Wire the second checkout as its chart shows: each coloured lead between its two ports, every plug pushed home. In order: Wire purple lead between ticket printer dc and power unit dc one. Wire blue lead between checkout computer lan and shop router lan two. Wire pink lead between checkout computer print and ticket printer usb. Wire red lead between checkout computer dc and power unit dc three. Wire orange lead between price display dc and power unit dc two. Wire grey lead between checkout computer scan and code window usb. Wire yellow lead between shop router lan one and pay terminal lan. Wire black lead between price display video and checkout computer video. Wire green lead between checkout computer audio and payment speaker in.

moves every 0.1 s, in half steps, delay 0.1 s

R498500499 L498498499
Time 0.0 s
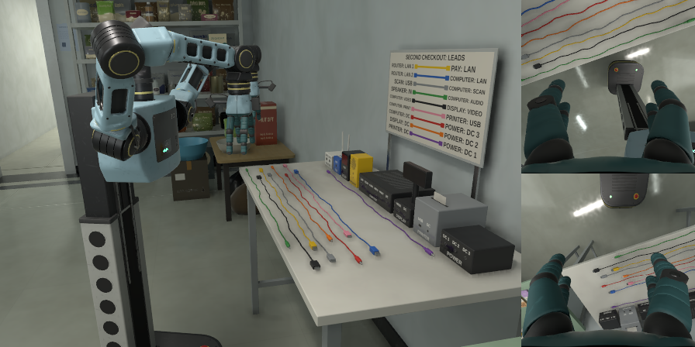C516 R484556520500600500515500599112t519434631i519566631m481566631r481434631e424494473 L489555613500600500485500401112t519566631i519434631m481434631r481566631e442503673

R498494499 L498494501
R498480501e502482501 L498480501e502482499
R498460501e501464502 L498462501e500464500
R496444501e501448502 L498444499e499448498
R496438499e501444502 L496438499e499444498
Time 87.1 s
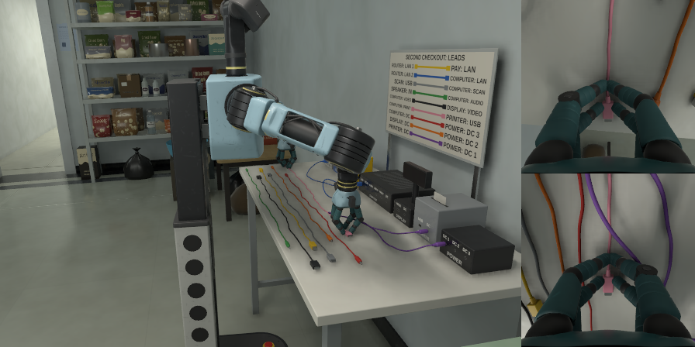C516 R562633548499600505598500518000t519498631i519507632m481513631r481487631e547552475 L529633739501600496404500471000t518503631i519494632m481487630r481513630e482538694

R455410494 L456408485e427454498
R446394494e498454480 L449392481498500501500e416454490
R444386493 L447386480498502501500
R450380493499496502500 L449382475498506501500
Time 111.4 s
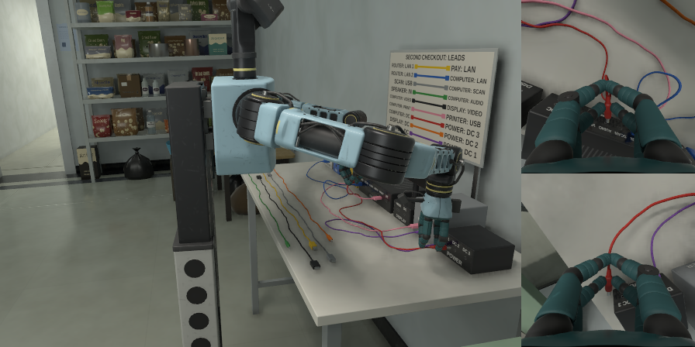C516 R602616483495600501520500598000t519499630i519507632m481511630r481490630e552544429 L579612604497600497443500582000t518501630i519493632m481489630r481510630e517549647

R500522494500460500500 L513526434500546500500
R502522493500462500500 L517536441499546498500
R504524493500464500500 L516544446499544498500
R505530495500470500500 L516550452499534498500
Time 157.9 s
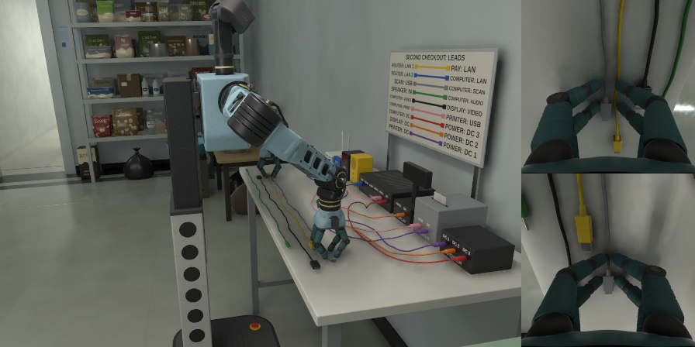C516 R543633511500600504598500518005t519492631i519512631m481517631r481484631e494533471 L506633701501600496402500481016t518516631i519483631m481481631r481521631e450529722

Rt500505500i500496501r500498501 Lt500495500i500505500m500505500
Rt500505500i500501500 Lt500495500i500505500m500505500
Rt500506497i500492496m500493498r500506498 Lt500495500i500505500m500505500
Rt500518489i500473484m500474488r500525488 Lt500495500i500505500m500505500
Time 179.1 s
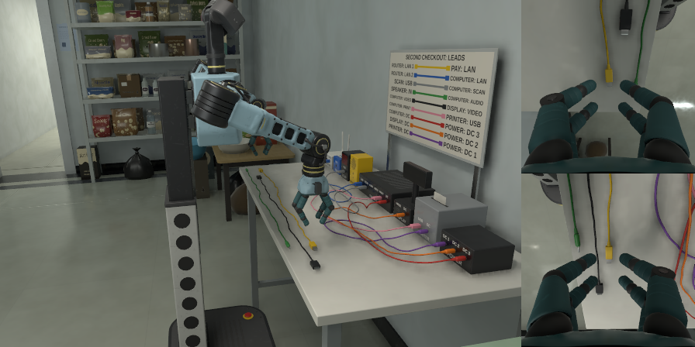C516 R533613523499600504598500518030t519477631i519523631m481523631r481476631e472526489 L496613727501600496402500482031t518523631i519476631m481477631r481523631e432517737

hold
hold
hold
R495518512t500502500i500498500m500498500r500502500 L500534477500494500500t500499500i500501500m500501500r500499500
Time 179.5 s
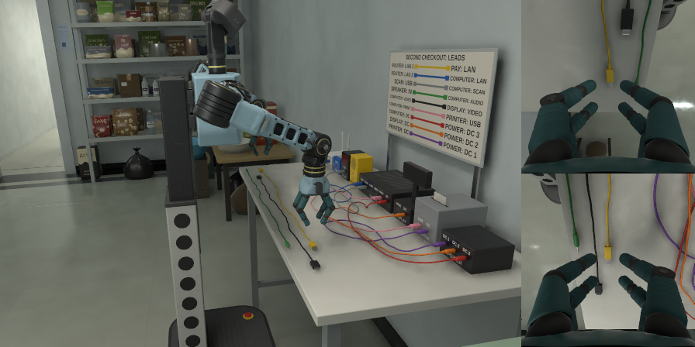C516 R534613523499600504598500518030t519477631i519523631m481523631r481476631e472526489 L497613728500600496402500482031t518523631i519476631m481477631r481523631e432517737

R494538524t500504499i500495499m500495499r500505499 L503568460499490498500t500496499i500504499m500505499r500495499
R495554535t500511496i500483494m500483494r500517494 L503592451499488498500t500499500i500500501m500501500r500499500
R495560535t500505499i500493498m500493498r500507498 L503592460i500501500
R496560524t500498501i500503501m500503501r500498501 L501578475
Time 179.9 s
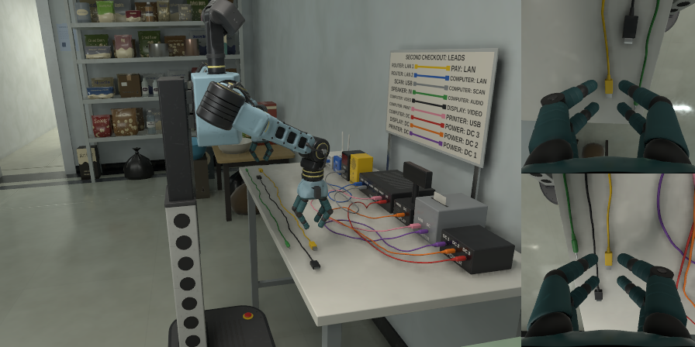C516 R533618526499600504598500518021t519481630i519518630m481519630r481481630e476527489 L497622723501600496403500477027t518521631i519478630m481479630r481521631e436522739

R496558514m500508503r500492503 L498560486500498500500
R497550505 L496536495
R496544501
R498534499
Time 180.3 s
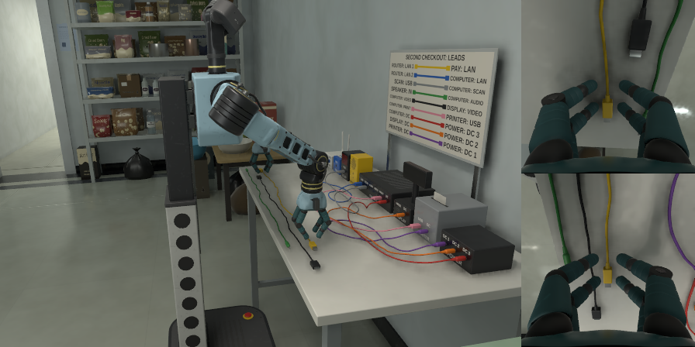C516 R533628529499600504598500518024t519480631i519520630m481520631r481480631e483530489 L497633720501600496403500475028t518522631i519478631m481478631r481522631e442529741

R498528499
R498516501
R498508501 Lm500499501
hold
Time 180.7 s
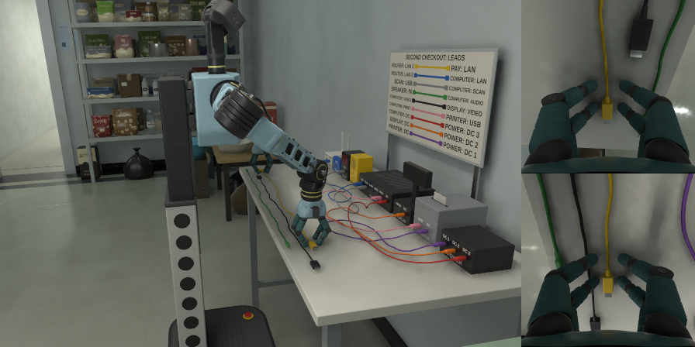C516 R533633529499600504598500518025t519479631i519521631m481520631r481479631e485532490 L497633719501600496403500475028t518522631i519478631m481478631r481522631e442529741

Lr500501501
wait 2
Rt500504500i500496500m500496500r500504500 Lt500495500i500504500m500505500r500496500
Lr500495500
Rt500505500 Lt500495500
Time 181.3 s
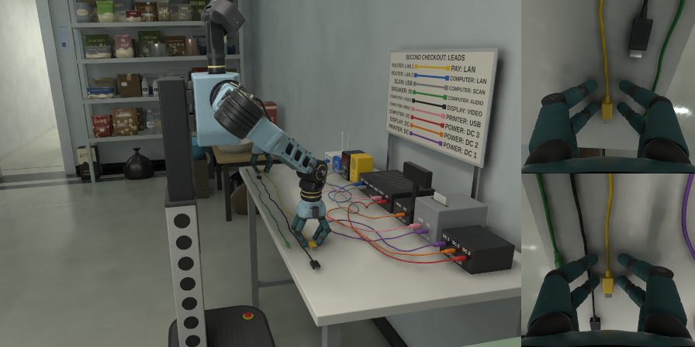C516 R533633529499600504598500518025t519480631i519520631m481521631r481479631e485532490 L497633719501600496403500475027t518521631i519478631m481478631r481521631e442529741

Rt500505500i500496500m500496500r500504500 Lt500495500i500504501m500505500r500495500
Rt500504500i500496500m500496500r500504500 Lt500495500i500504500m500505500r500495500
Rt500505500i500496500 Lt500495500i500504500m500505500r500495500
Rt500505500i500496500m500496500r500504500 Lt500495500i500505500m500505500r500495500
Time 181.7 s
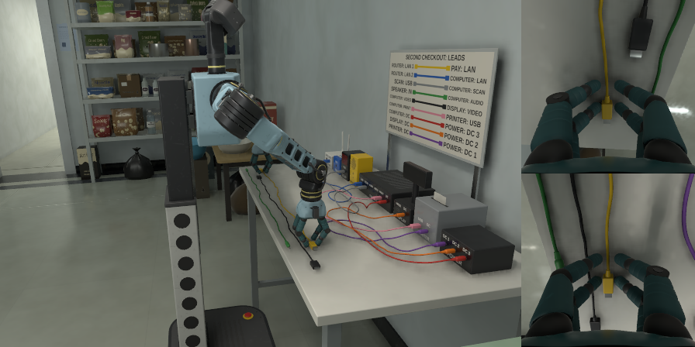C516 R532633529499600504598500518014t519486631i519516631m481517631r481483631e485532490 L497633719501600496403500475015t518515631i519483631m481483631r481517631e442529741

Ri500496500r500504500 Lt500495500i500505500m500505500r500495500
Rt500505500i500496500m500496500 Lt500495500i500505500m500501500r500500499
Rt500505500i500496500m500501500r500499500 Lt500495500i500505500r500500499
Rt500505500i500496500 Lt500495500i500505500
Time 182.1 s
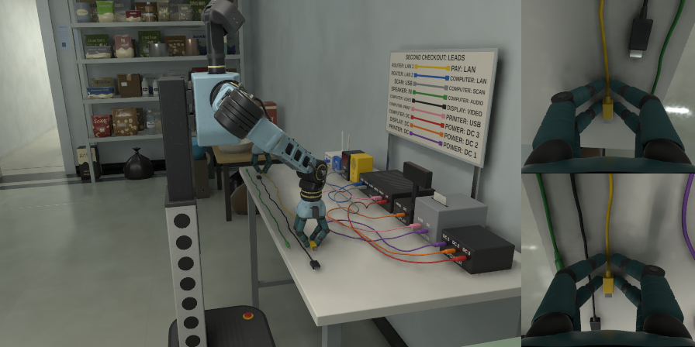C516 R532633529499600504598500518004t519491631i519511631m481515631r481485631e485532490 L497633719501600496403500475004t518509631i519488631m481485632r481514631e442529741

Rt500505500i500496500 Lt500495500i500505500
Rt500506500i500499500 Lt500494499i500505500r500501500
Rt500505499 Lt500494499i500507499
Rt500513493i500480490m500482493r500518493 Lt500497499i500503499
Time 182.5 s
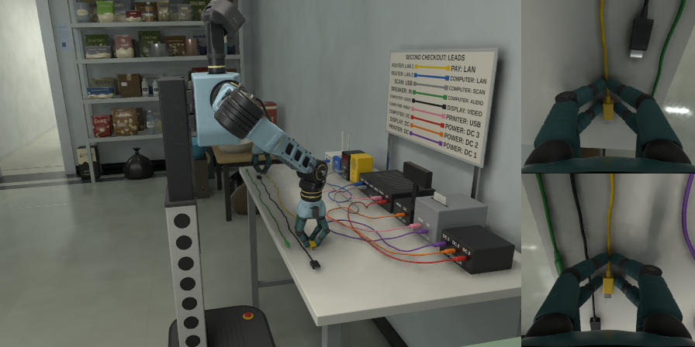C516 R532633529499600504598500518000t519494632i519510632m481515630r481485631e485532490 L497633719501600496403500475000t518506632i519490632m481485631r481516631e442529741

Rt500524484i500463476m500465480r500535480 Lt500485492i500521489m500519492r500481493
Rt500531475i500454461m500456467r500543467 Lt500474483i500537474m500535479r500465480
Rt500531476i500456462 Lt500467475i500545460m500544466r500456467
Rt500530477m500458468r500541468
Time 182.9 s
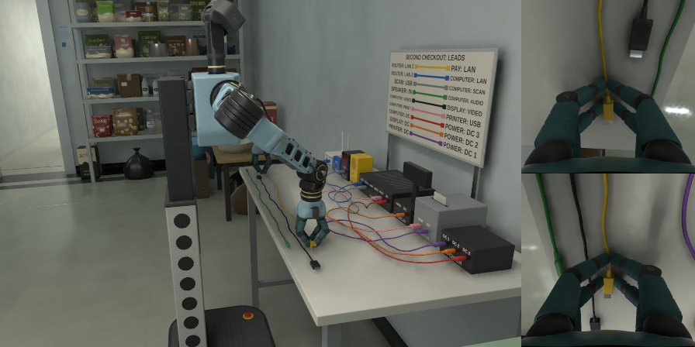C516 R533633529499600504598500518000t519496631i519509631m481513630r481488630e485532490 L497633719501600496403500475000t518505632i519491632m481487631r481513630e442529741

Ri500457463 Lm500542467
Lr500459468
hold
Lt500471478i500543462
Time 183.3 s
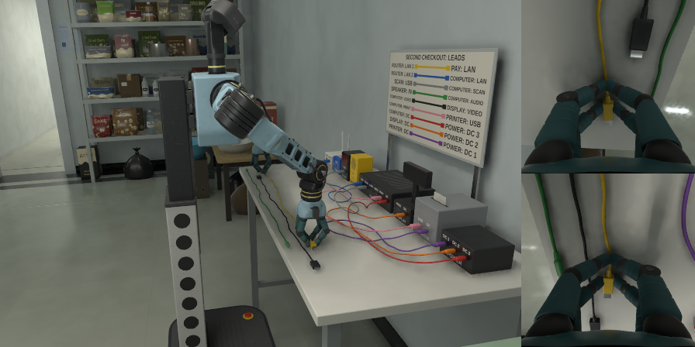C516 R533633529499600504598500518000t519497630i519507630m481513630r481488630e485532490 L497633719501600496403500475000t519502630i519493631m481488630r481513630e442529741

hold
R498500501 L500498500
R502488501 L506482498
R507474504 L515460500
R514454506 L525428499
R519440507 L534404501
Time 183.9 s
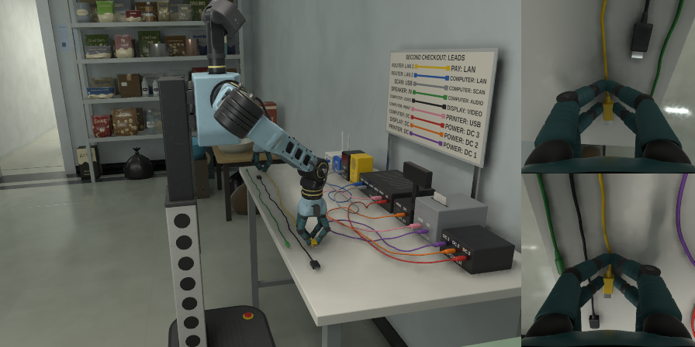C516 R534631530499600504598500518000t519497630i519507630m481513630r481488630e485532489 L499630719501600496403500475000t519502630i519493631m481488630r481513630e441528741

R525426508 L542388501
R528416511 L546380500
R532410512i500459464 L552380492500502500500
R533408514 L559384481500506500500
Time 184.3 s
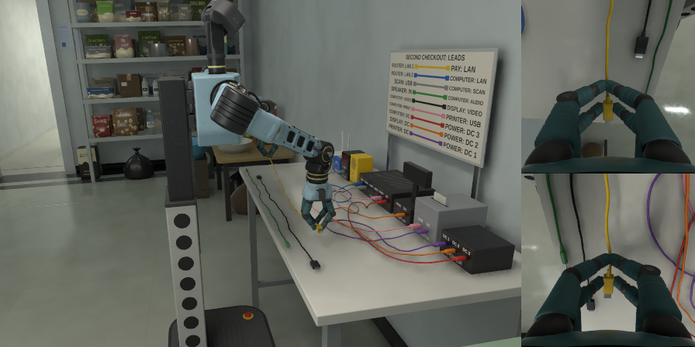C516 R538619531499600504598500518000t519497630i519507630m481513630r481488630e483530489 L506611719501600496403500475000t519502630i519493631m481488630r481513630e439524740

R532408518500504500500 L570398460500514500500
R532408524500508500500 L576416439500522500500
R525412537500510500500t500528479 L583438419498528501500
R518420549500510500500 L584454408500530500500
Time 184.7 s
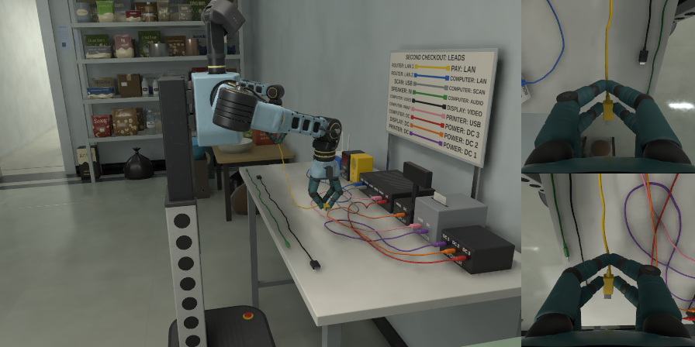C516 R543603535499600504599500515000t519498630i519507630m481513630r481488630e483529489 L518595713501600496401500483000t519502630i519493631m481488630r481513630e444529742

R508430566500510500500 L587464401500530500500e639582490
R501440577500510500500 L586468397500530500500e643568477
R493450585502512501500 L584468398500530500500
R485456589502512499500 L584468398500530500500
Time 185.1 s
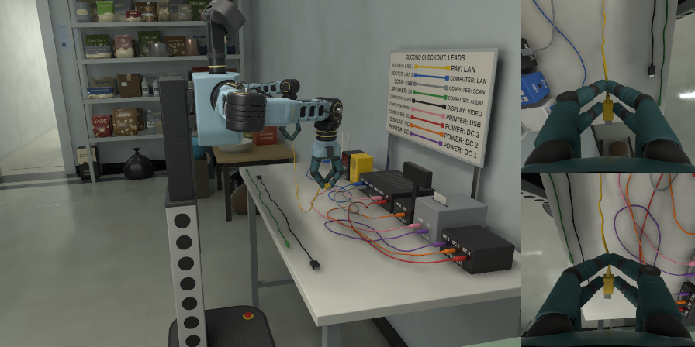C516 R545592545500600504600500510000t519498630i519507630m481513630r481488630e489531490 L532589697499600496400500501000t519502630i519493631m481488630r481513630e466542741

R482460590502512501500 L584468398499530498500
R482462590500510500500 L582470398499530498500
R482462592500510500500e582510533 L582470398499530498500e617490430
R482464592500510500500 L584470398499530498500e610468426
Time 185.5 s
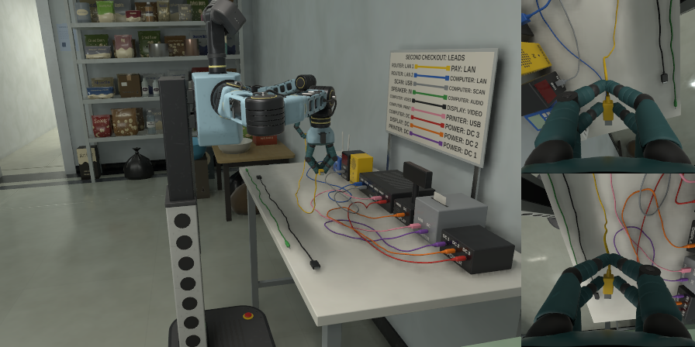C516 R543585560500600504600500503000t519498630i519507630m481513630r481488630e500533493 L547584680498600496402499518000t519502630i519493631m481488630r481513630e489548732

R482462592502510499500 L584468400499532498500e601454422
R482464586502510501500 L579470405499530496500e589460417
R486474562 L556478432499520496500e559474438
hold
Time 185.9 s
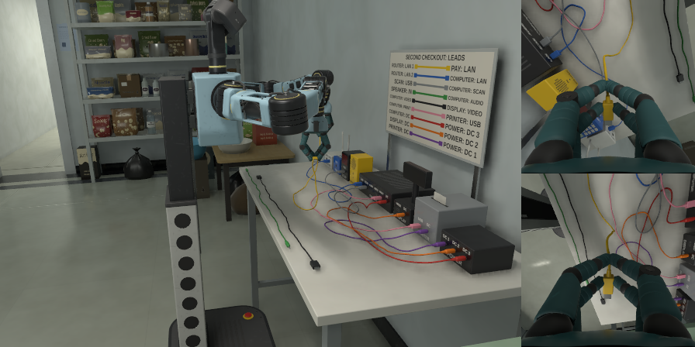C516 R540579575500600504600500497000t519498630i519507630m481513630r481488630e514534500 L561579663497600496406499535000t519502630i519493631m481488630r481513630e507543719

hold
L498498501
hold
hold
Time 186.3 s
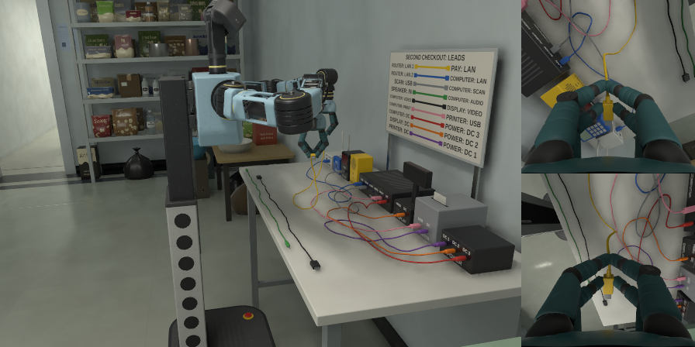C516 R540578578500600505600500496000t519498630i519507630m481513630r481488630e518534503 L563578660498600496407500537000t519502630i519493631m481488630r481513630e510541714

hold
hold
hold
B501501502
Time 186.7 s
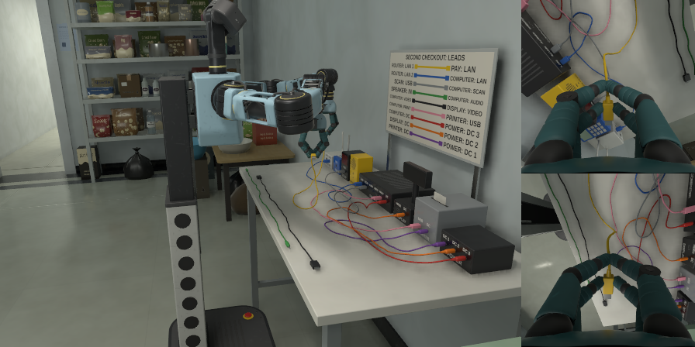C516 R540578578500600505600500496000t519498630i519507630m481513630r481488630e518534503 L563578660498600496407500537000t519502630i519493631m481488630r481513630e510541714

B502502504
B504503507
B505504509
B506505511
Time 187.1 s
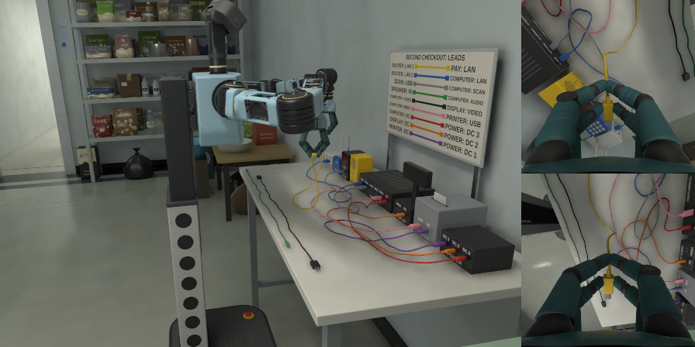C516 R541578580500600505600500498000t519498630i519507630m481513630r481488630e520534504 L563578663499600496407500536000t519502630i519493631m481488630r481513630e510541716

B506505513
B507506514
B508506515
B508507515
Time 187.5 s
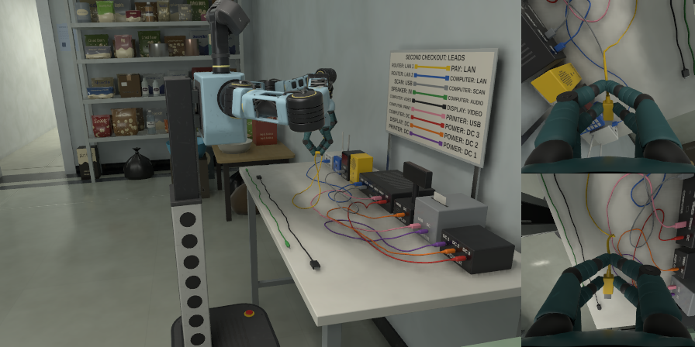C516 R545578586500600505600500501000t519498630i519507630m481513630r481488630e526534509 L563578670499600496405500532000t519502630i519493631m481488630r481513630e508541721

B508507516
B508507516
B508506516
B508506515
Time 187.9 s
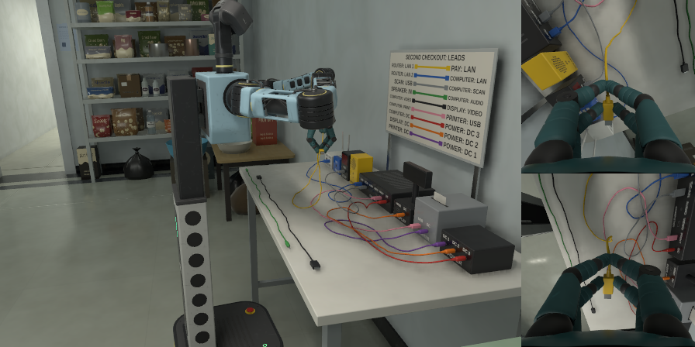C516 R549578594499600505600500506000t519498630i519507630m481513630r481488630e533534517 L564578679499600496404500528000t519502630i519493631m481488630r481513630e506541727

B507506513
B506505511
B505504509
L496498499 B504503508
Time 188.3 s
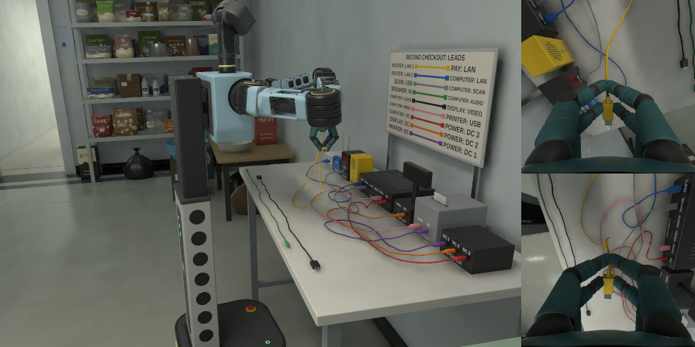C516 R552578601499600505600500510000t519498630i519507630m481513630r481488630e539534523 L563578686499600496403500524000t519502630i519493631m481488630r481513630e504541732

B503502505
B501501503
B503503506
B510509520
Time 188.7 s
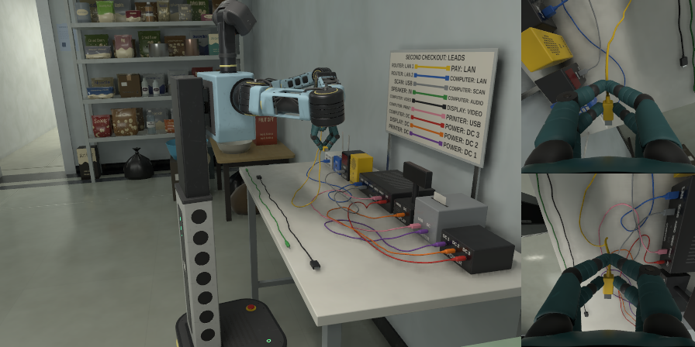C516 R553578603499600505599500511000t519498630i519507630m481513630r481488630e542534525 L563578688499600496403500523000t519502630i519493631m481488630r481513630e503541734

B520517538
B527523553
R502500516 B530527561
B530527560
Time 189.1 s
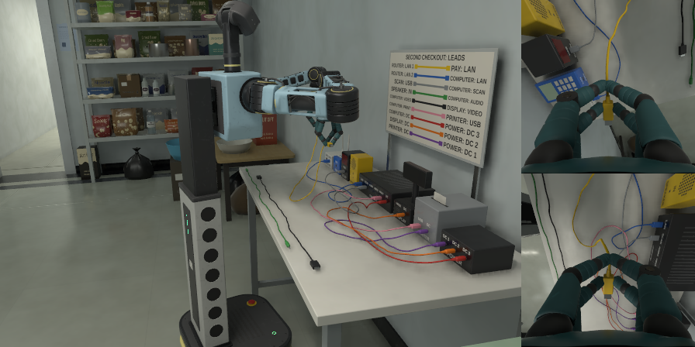C516 R560578624498600505597500522000t519498630i519507630m481513630r481488630e556534542 L560578710500600496401500511000t519502630i519493631m481488630r481513630e497541746

B526524552
B519516537
B509508518
hold
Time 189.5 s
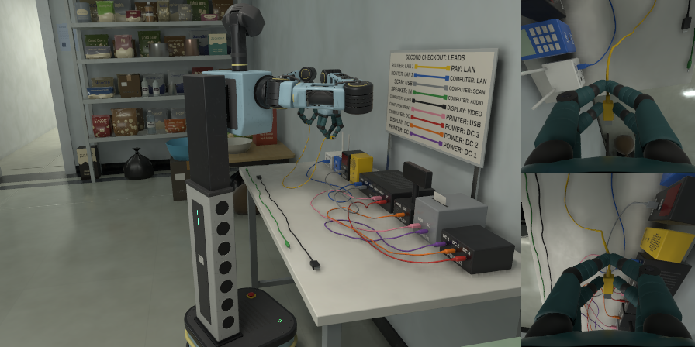C516 R565578651498600504594501535000t519498630i519507630m481513630r481488630e573534570 L554578736500600495400500498000t519502630i519493631m481488630r481513630e485541763

hold
hold
hold
hold
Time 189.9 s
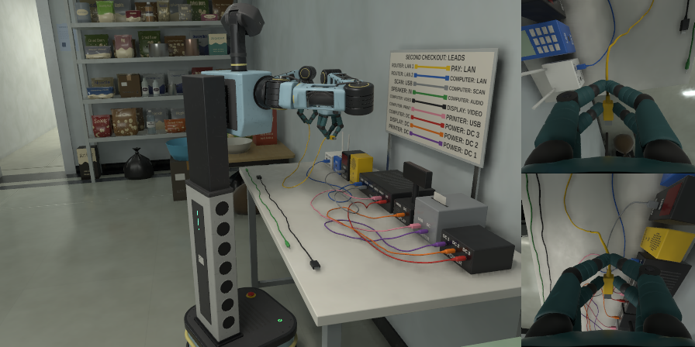C516 R565578649498600505594500535000t519498630i519507630m481513630r481488630e574534572 L554578734500600496400500498000t519502630i519493631m481488630r481513630e484541764

hold
hold
hold
hold
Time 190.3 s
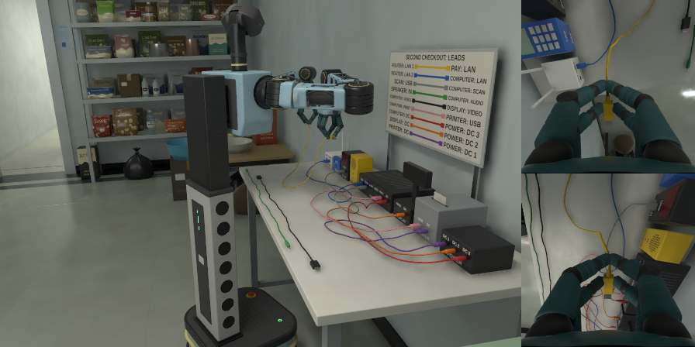C516 R565578650498600504594500535000t519498630i519507630m481513630r481488630e574534572 L554578735500600495400500498000t519502630i519493631m481488630r481513630e484541764

hold
hold
hold
hold
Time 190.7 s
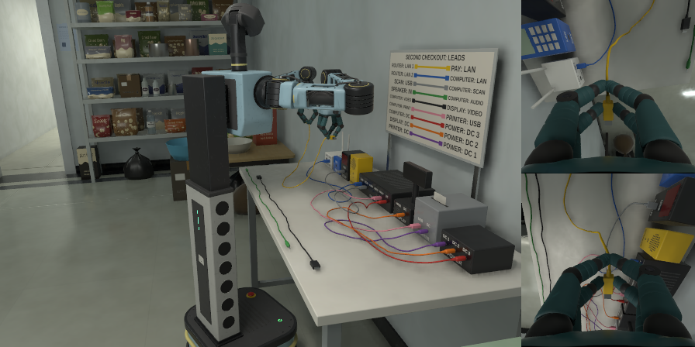C516 R565578649498600504594500535000t519498630i519507630m481513630r481488630e574534572 L554578735500600496400500498000t519502630i519493631m481488630r481513630e484541764

R504540515 L496514499500514500500
R510582535 L496528501500528500500
R512608544500492500500 L497542503500540500500
R513606546501482498500 L499544504500542500500
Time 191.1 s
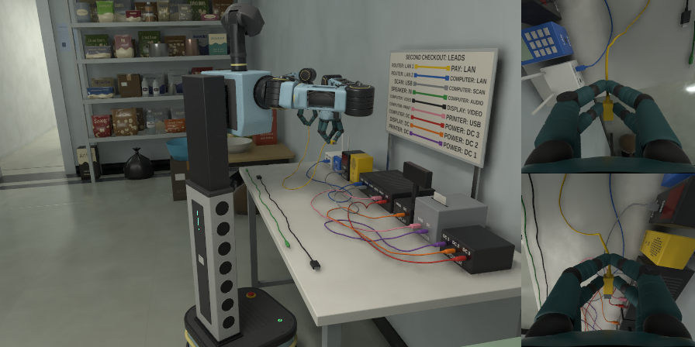C516 R566586653498600504594501535000t519498630i519507630m481513630r481488630e575536574 L554581734500600496400500507000t519502630i519493631m481488630r481513630e484542764

R507592542501470498500 L497544503500544500500
R503578539501460498500 L496544501499544498500
R497566540502454499500 L496544501499544498500
R494558545502450499500 L496544501500542500500
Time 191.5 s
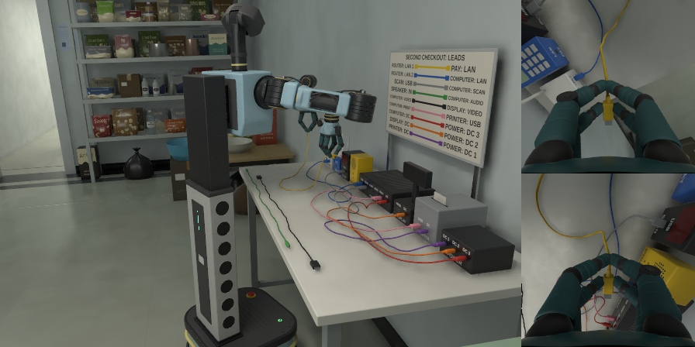C516 R568601660497600503586501551000t519498630i519507630m481513630r481488630e578543581 L554589735499600496405500532000t519502630i519493631m481488630r481513630e483545764

R490548555502450499500e515520560 L497546503500542500500
R488540561502450499500 L497546505500542500500
R485528566502450499500 L497546505500544500500
R484518569501450498500 L497544505499544498500
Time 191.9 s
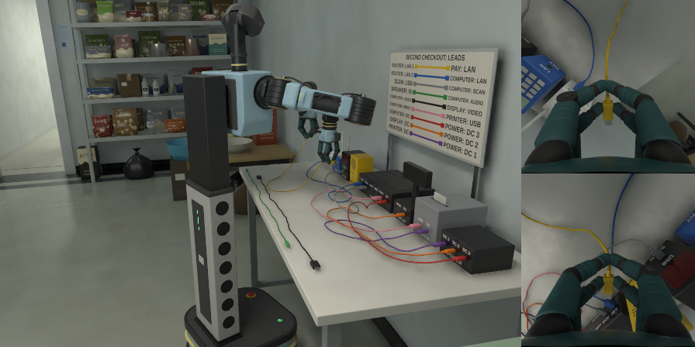C516 R567609669496600503568501573000t519498630i519507630m481513630r481488630e580546590 L554597736497600496416500554000t519502630i519493631m481488630r481513630e483548763

R482510569501452498500 L497544505501544498500
R481506572502452499500 L497544505501542498500
R481504572502452499500 L497544505500542500500
R482504569502452499500 L499544504500542500500
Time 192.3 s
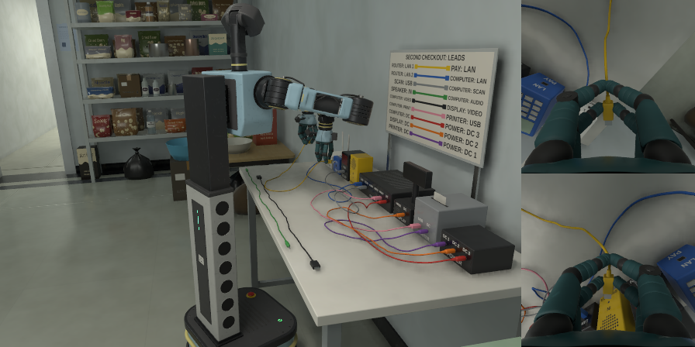C516 R564612681496600502545501589000t519498630i519507630m481513630r481488630e581549603 L554604737497600497432500574000t519502630i519493631m481488630r481513630e482550763

R484508569502452499500 L500544506500544500500
R484512569502452499500 L502544506500544500500
R485520566502450499500 L502544506500544500500e505506495
R489526563502450499500 L502544506502542499500
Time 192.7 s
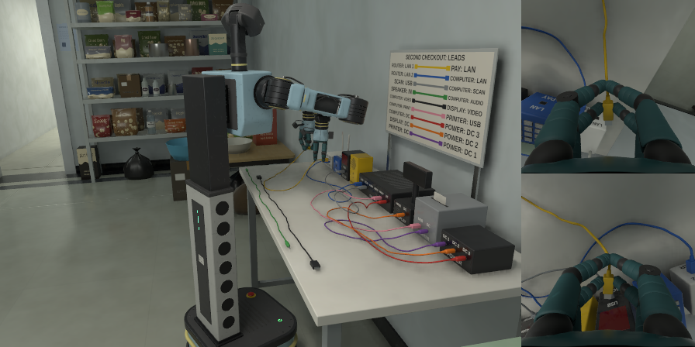C516 R562613692495600501519500598000t519498630i519507630m481513630r481488630e580550616 L554612738496600497453500588000t519502630i519493631m481488630r481513630e483552762

R493536558501452498500 L502542506501542498500
R496544553501454498500e478510562 L502544506499542498500
R499550548502462499500 L503550503499532498500
R502552543502474499500 L503552503500520500500
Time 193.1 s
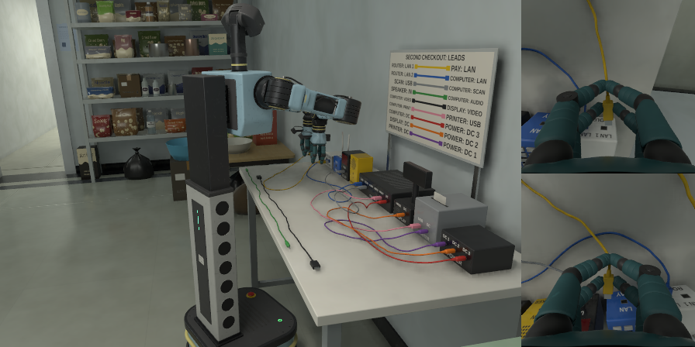C516 R561620703495600499491500600000t519498630i519507630m481513630r481488630e577552627 L555620739496600498476500597000t519502630i519493631m481488630r481513630e484554761

R502538529502486499500 L502540501
R499522513
hold
hold
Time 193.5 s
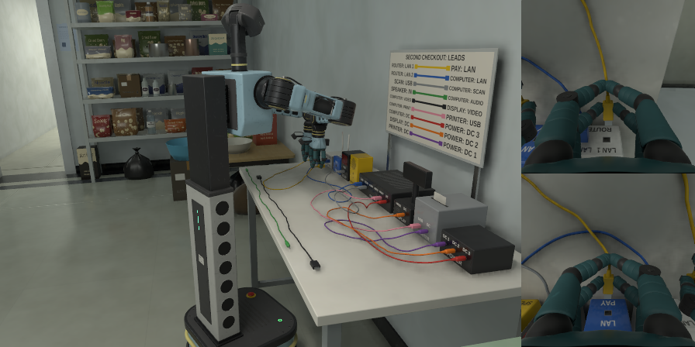C516 R561626708495600499482500598000t519498630i519507630m481513630r481488630e574554634 L555626740495600499482501598000t519502630i519493631m481488630r481513630e485556759

hold
R499498498
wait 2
R501498498
hold
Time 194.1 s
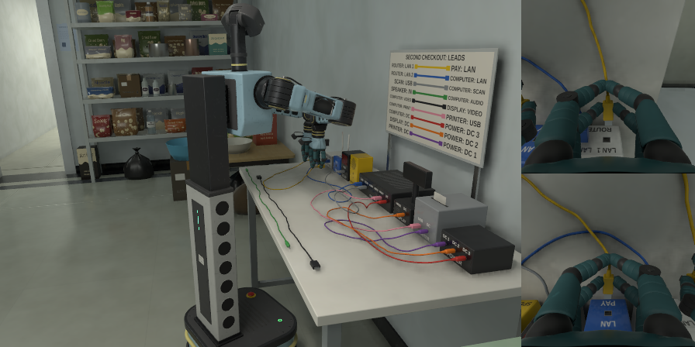C516 R561626707496600499482500598000t519498630i519507630m481513630r481488630e574554633 L555626740495600499481500598000t519502630i519493631m481488630r481513630e485556759

hold
hold
hold
R498498499
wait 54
R521500500500498500500 L521500500500502500500
R540502503500494500500 L540502503500504500500
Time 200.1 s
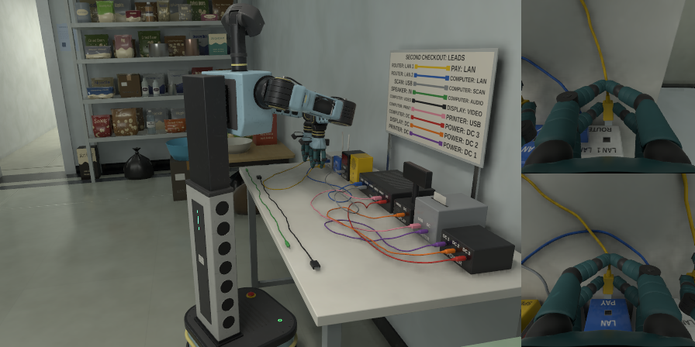C516 R561626707496600499482500598000t519498630i519507630m481513630r481488630e574554633 L555626740495600499481500598000t519502630i519493631m481488630r481513630e485556759

R551504504500492500500 L553502504
R549504505500492500500 L549502505501504498500
R536502502 L537500504
R525498501 L524498504501502498500
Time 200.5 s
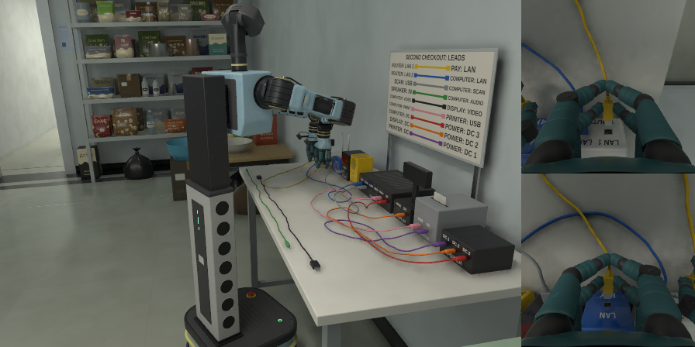C516 R569626708495600499478500598000t519498630i519507630m481513630r481488630e573554634 L563627741495600498483501599000t519502630i519493631m481488630r481513630e491556755

R517498501 L517498501
R515498502 L515498500
L511498501
hold
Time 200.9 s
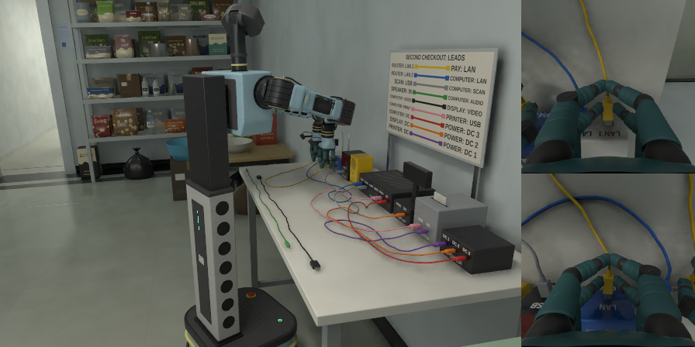C516 R573626709495600499477500597000t519498630i519507630m481513630r481488630e573554635 L566627741496600499484501599000t519502630i519493631m481488630r481513630e494556752

hold
hold
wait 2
R510498499 L508498500
R519498501 L517496501
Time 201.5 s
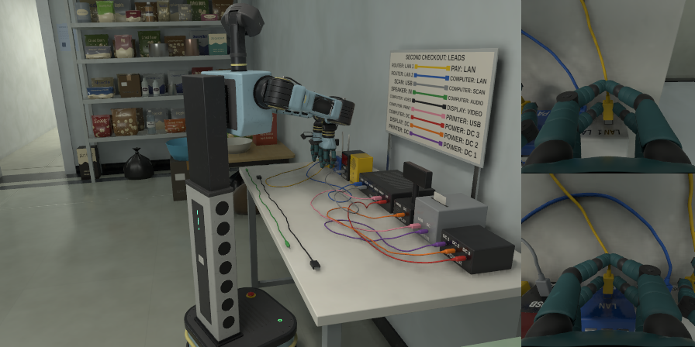C516 R573626709495600499477500597000t519498630i519507630m481513630r481488630e573554635 L567627741496600499484500599000t519502630i519493631m481488630r481513630e495556751

R524496504 L521496502
R526498503 L523496502
R528498503 L525496501
R530500502 L528496503
